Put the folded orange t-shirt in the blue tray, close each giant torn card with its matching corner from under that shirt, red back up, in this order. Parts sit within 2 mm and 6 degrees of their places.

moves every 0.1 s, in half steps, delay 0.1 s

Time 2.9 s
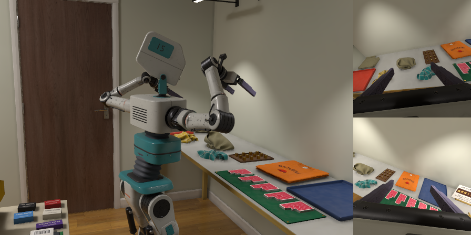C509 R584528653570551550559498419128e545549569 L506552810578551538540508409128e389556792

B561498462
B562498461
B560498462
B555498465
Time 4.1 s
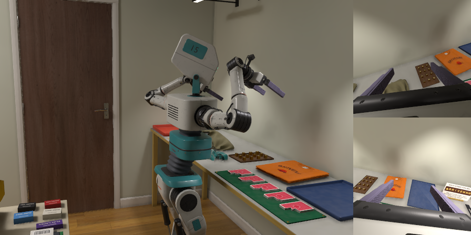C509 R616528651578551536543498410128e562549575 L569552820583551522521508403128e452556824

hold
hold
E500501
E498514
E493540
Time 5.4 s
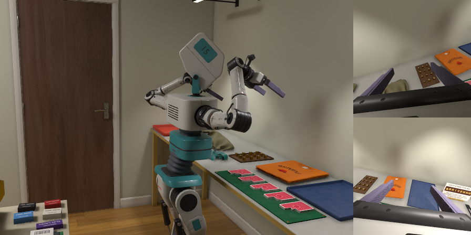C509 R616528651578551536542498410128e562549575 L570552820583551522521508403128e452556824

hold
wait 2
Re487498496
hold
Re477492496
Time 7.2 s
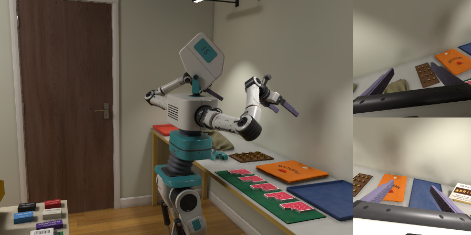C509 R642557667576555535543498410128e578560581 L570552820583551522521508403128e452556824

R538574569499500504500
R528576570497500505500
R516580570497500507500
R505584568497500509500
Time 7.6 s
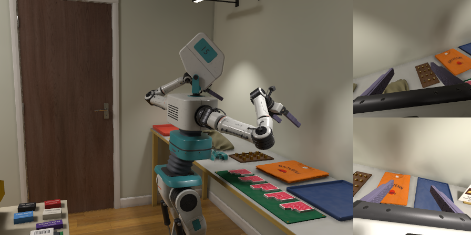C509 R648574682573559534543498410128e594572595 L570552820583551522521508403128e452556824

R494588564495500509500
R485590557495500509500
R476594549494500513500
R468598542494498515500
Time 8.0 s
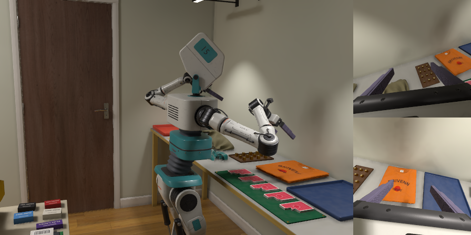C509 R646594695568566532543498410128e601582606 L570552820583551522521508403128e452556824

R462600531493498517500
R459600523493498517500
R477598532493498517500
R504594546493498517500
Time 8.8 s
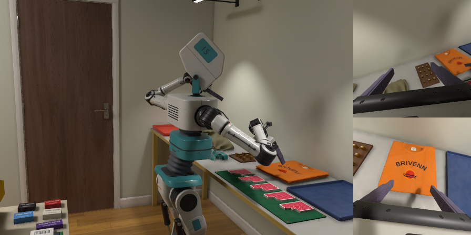C509 R643632713551582525545499411128e603597622 L570552820583551522521508403128e452556824

R509520521500500502500
R503506508
hold
hold
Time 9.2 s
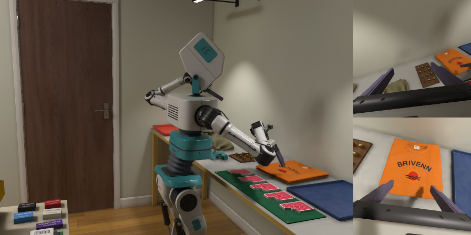C509 R645636717550583525545500411128e604600628 L570552820583551522521508403128e452556824

R504518497
R506538497
R506552497
R504556499
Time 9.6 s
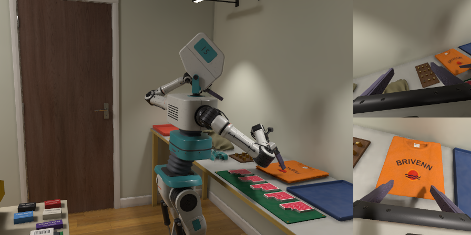C509 R645643717550583525545500411128e602602627 L570552820583551522521508403128e452556824

R502546500
R500532500
R500516500
hold
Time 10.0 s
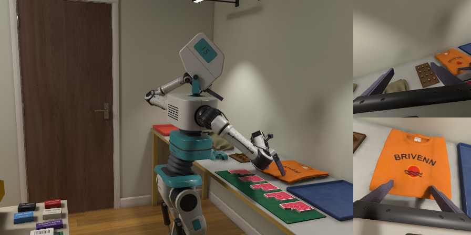C509 R646649716550583525545500411128e600604626 L570552820583551522521508403128e452556824

R498508500500500502488
hold
hold
hold
hold
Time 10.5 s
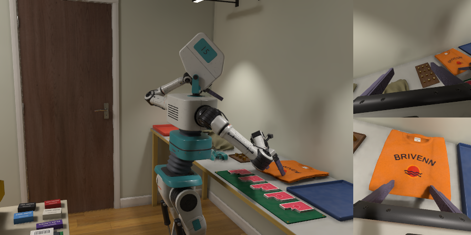C509 R646649716551583525545499411116e600604626 L570552820583551522521508403128e452556824

hold
R498508502502500502487
hold
hold
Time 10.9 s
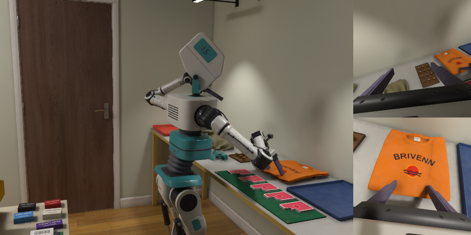C509 R646649716551582525545499411104e600604626 L570552820583551522521508403128e452556824

hold
R498508502500500502486
hold
hold
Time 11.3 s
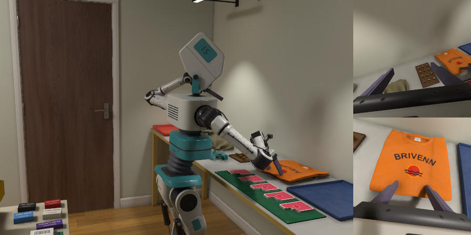C509 R646649716551582525545499411095e600604626 L570552820583551522521508403128e452556824

hold
R500508500500500502490
R500508500500500502490
R500508500500500502490
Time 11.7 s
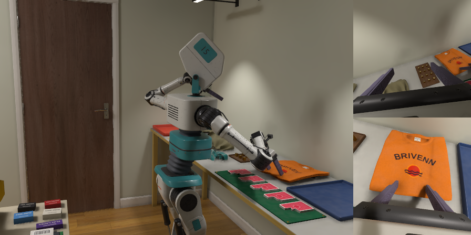C509 R646649716551582525545500411095e600604626 L570552820583551522521508403128e452556824

hold
R500510500
Re504494499
hold
hold
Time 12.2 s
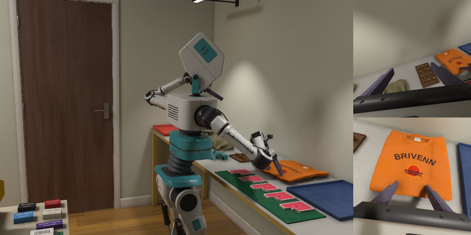C509 R646649716551582526545500411095e600604625 L570552820583551522521508403128e452556824

R502490502
R507466503
R513440508
R520424509502500498500
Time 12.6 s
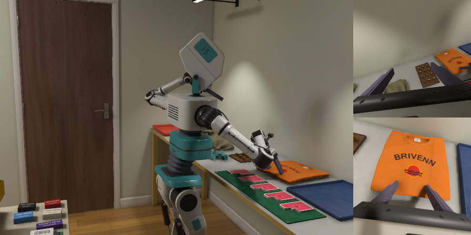C509 R647645717550583525545500411095e603601627 L570552820583551522521508403128e452556824

R534414513503500493500
R547410517505500491500
R556408519506500489500
R558406519506500487500
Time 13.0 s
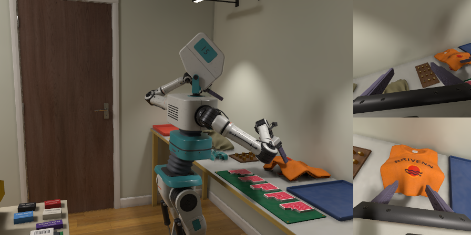C509 R655626720553580527545500411095e608594631 L570552820583551522521508403128e452556824

R558406519506500487500
R556406519506500489500
R558406519506502487500
R558406517506502487500
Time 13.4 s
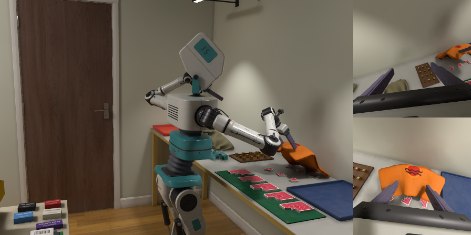C509 R668606724559575530545500411095e613585638 L570552820583551522521508403128e452556824

R561412500506500487500
R563422477506500489500
R557448442505502493500
R549474415503504495500
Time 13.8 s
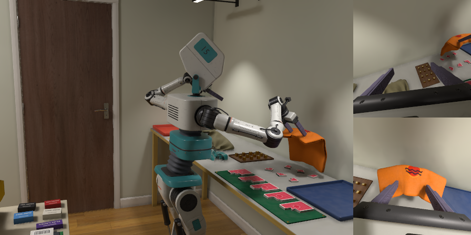C509 R681588722565569532545500411095e615578636 L570552820583551522521508403128e452556824

R545490401
R540494400500504498500
R538496398500506498500
R538496398500506498500
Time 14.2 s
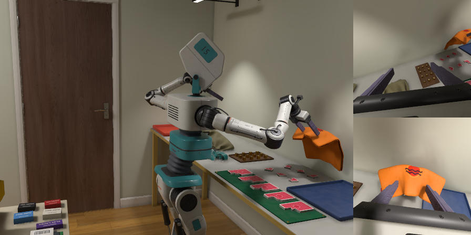C509 R689586703566568532543501410095e612577625 L570552820583551522521508403128e452556824

R538496400500504498500
R540496400500504498500
R540496400500506498500
R540494398
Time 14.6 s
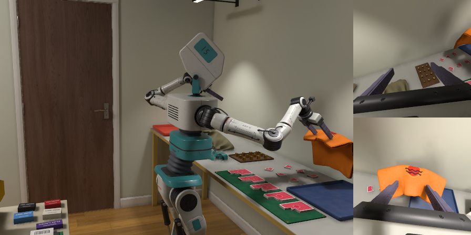C509 R699586678568568529540500408095e606576611 L570552820583551522521507403128e452556824

R538494398500504498500
R538496398500504498500
R539496402500506498500
R537496407
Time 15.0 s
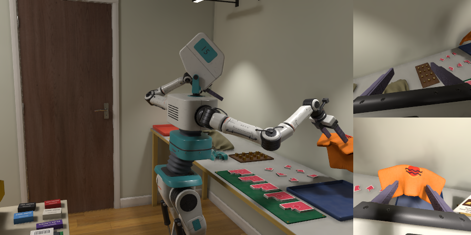C509 R707585656568568528537500407095e603574605 L570552820583551522521508403128e452556824

R530496424499504496500
R520494450
R510496474
hold
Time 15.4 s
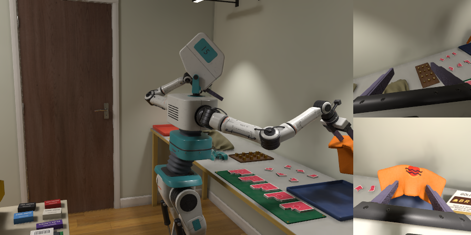C509 R713584642570567526535500406095e602572603 L570552820583551522521508403128e452556824

hold
hold
R500520502
R501544504500500502500
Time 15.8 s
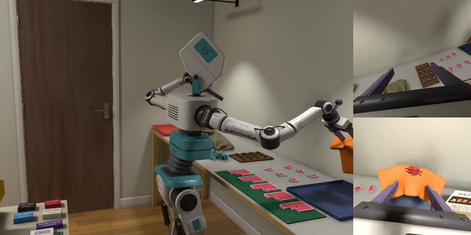C509 R713584641570567526535499406095e602573603 L570552820583551522521508403128e452556824

R503564504
R500576502500500502500
R485578496500500502500
R466570489499500504500
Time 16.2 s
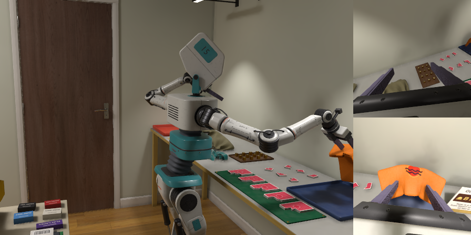C509 R713600642568568526535500406095e598578601 L570552820583551522521508403128e452556824

R446556479497500507500
R435550472495500509500
R431548473496500511500
R433552475498500511500
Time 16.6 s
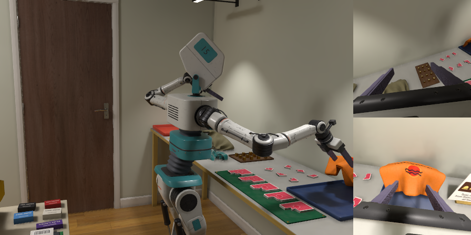C509 R701612637565572525535500406095e588577590 L570552820583551522521508403128e452556824

R439556476498500511500
R444562479496500511500
R446566480496500511500
R448568480497500509500
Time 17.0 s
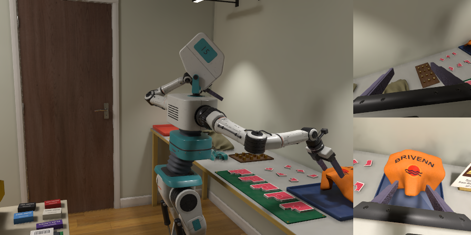C509 R689623633560576523536500407095e581573584 L570552820583551522521508403128e452556824

R455568483497500509500
R463564486497500509500
R472558488497500507500
R478554491497500507500
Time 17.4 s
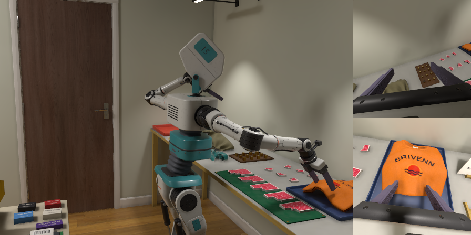C509 R680638629555581521536500407095e576570581 L570552820583551522521508403128e452556824

R485546494
R489540496499500504533
R493522497
hold
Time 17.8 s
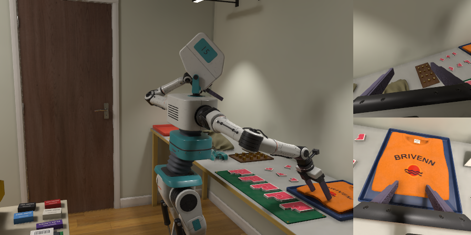C509 R676648628552583520536500407095e576572581 L570552820583551522521508403128e452556824

hold
hold
hold
hold
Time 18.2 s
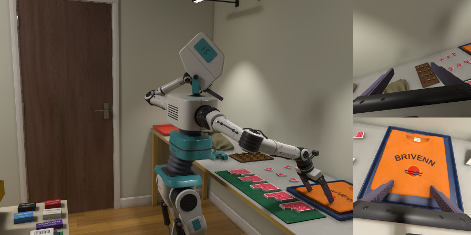C509 R675649628552583520536500407128e576571581 L570552820583551522521508403128e452556824

hold
R488484504 L501512518498494500500
R473470507 L502528538496486503493
R445464513 L503542556494476503500
R422464519 L505554568492470503488
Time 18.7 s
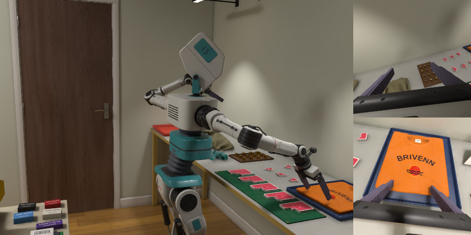C509 R669644629552583520535500406128e573564579 L570557827580553529531505405128e451555824

R420450519500500500500 L507560568490466504500
R430434520502500500500 L506560560490466504495
R438424516502500500500 L504558550491466506500
R440420516 L501556542493466505496
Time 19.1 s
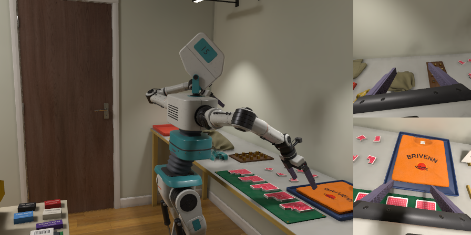C509 R653630633553582520535500406128e564543577 L572570840569558544554500416111e455553826

R434430517 L498556535492464503500
R428448518 L495558529490464504495
R436472517 L491558522491466506500
R453490512 L486558516491466506495
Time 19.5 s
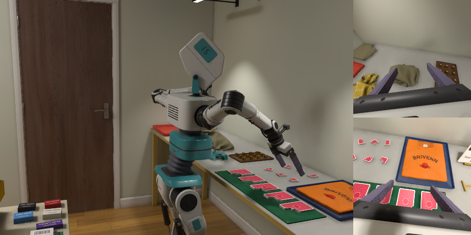C509 R639619637553582520535500406128e552529579 L571583847553563556574497433102e464554832

R477500506502500500500 L482556511490466504500
L477556508493466505496
L470558505493466505500
L466558502490466504495
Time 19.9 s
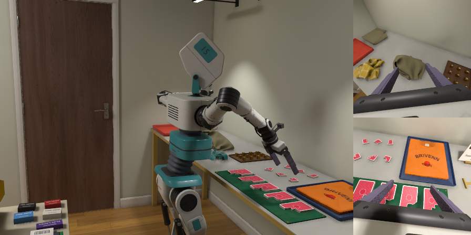C509 R636618637553582521535501406128e550528579 L566596849536568564589496454093e473558836

L459558499491466506500
L455560497491466506496
L451562496491466506500
L449564498491466506496
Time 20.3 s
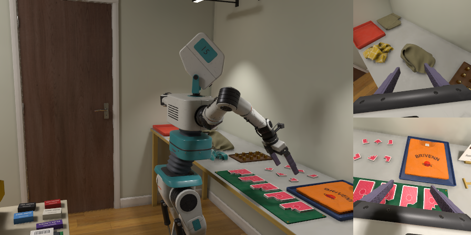C509 R636619637553582521535501406128e550528579 L556609849516574565598497479084e477561837

L457568511490466504500
L472568525490468504500
L482558525492474503500
L487542520494482503500
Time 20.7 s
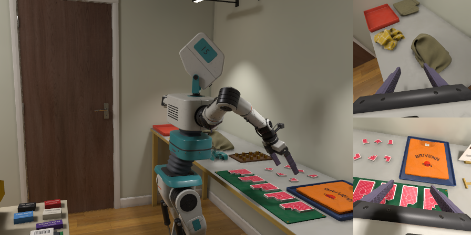C509 R636619637553582521535501406128e550528579 L549623853499578562600499503080e480564837

L492522511
L498506502500498500500
L500500500
hold
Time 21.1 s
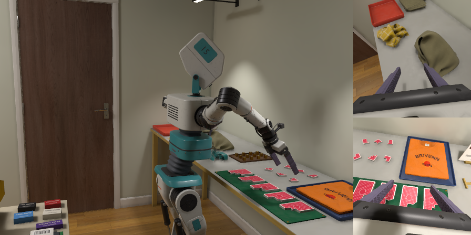C509 R636619637553582521535501406128e550528579 L548626854496579562600500507080e480564838

hold
B499500496
B498500489
B497500481
B496500473
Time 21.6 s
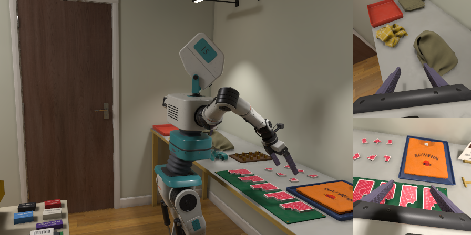C509 R634619634554582519533501406128e546528578 L551626853498579562600500504080e484564838

L502500498 B495500466
R498500498 B494500459
L502500500 B493500452
B492501445
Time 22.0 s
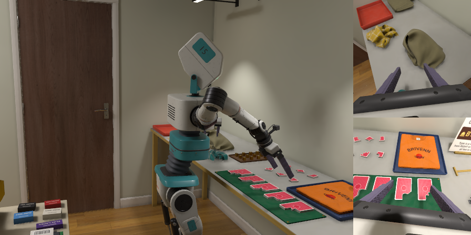C509 R625619622555582514524501403128e533527574 L563626847503579562600500495080e494565839

B491501440
R499500498 B490501435
R499500498 B490500431
L501498497 B490500426
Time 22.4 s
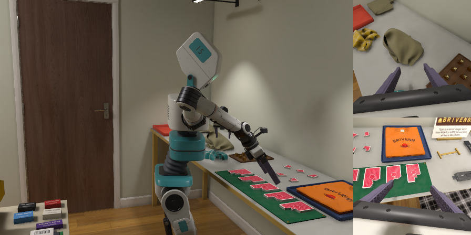C509 R601619598557582503503501400128e498527571 L588626832516579560597500474080e522565837

R500500500 B489501423
L502500499 B488501421
B488501419
B488501418
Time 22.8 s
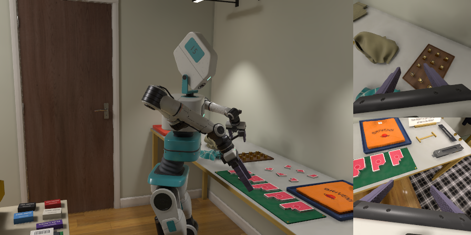C509 R570618578556582489480501402128e462527576 L612626807529579554588500452080e549565828

B488501418
B488501418
B489501420
B489501422
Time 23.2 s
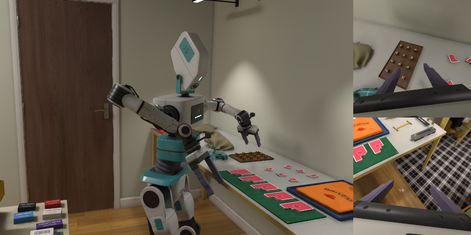C509 R532618565552582475456501410128e427527590 L630626777542579545573500432080e575565813

B489501425
B489501428
L499500502 B490500432
B491500437
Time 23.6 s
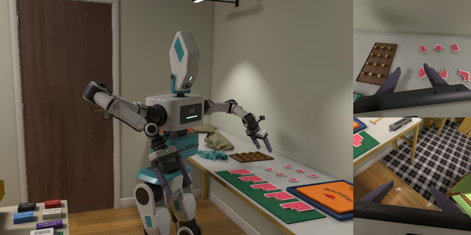C509 R496618562545582464437501423128e400527609 L639626746551579534556500417080e593565794

B492500442
B493501448
R502500500 B493501455
B494500462
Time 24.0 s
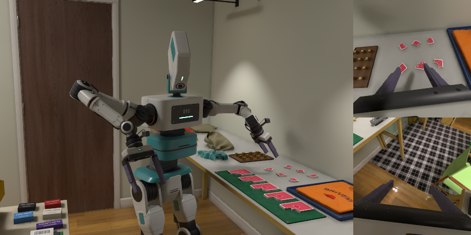C509 R469619565538582457424501435128e383527627 L642626722556579525541500409080e604565778

L500500502 B496500469
B497500477
B498500485
R504500500 L502500502 B499500492
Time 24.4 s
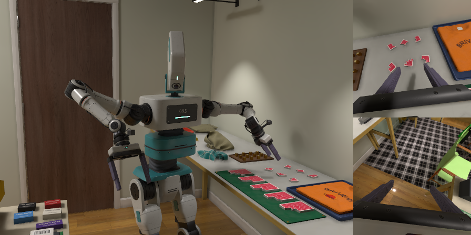C509 R455619568534582454419501441128e377527636 L641626710558579520533500406080e608565770

R502500498 L500500502
hold
hold
hold
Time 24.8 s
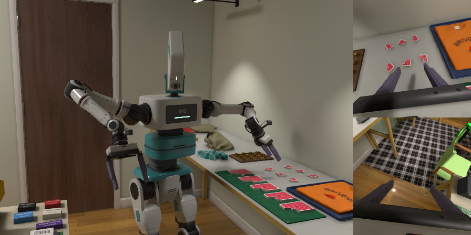C509 R455619568534582454419501442128e376528636 L641626709559579519532500405080e608564770

R500500500 E503500
E518500
E545500
E578500
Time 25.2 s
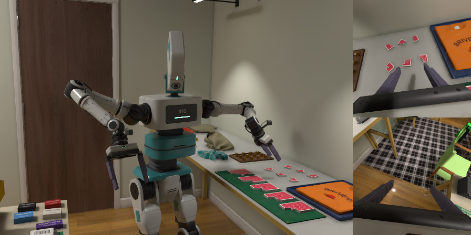C509 R454619568534582454419501442128e376528636 L641626709559579519532500405080e608564770

E609500
E632500
E646500
E648500
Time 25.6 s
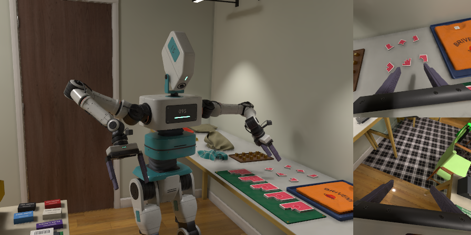C509 R455619568534582454419501442128e376528636 L641626709559579519532500405080e608564770

E638500
E617500
E587500
E552500
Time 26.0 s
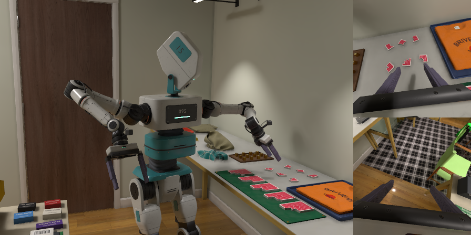C509 R455619568534582454419501442128e376528636 L641626709559579519532500405080e608564770

hold
hold
hold
hold
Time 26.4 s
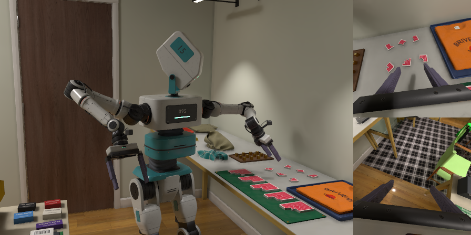C509 R455619568534582454419501442128e376528636 L641626709559579519532500405080e608564770

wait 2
L513506511500508500497
L526514522500516502491
L540524535500524502500
L548530543499530502489
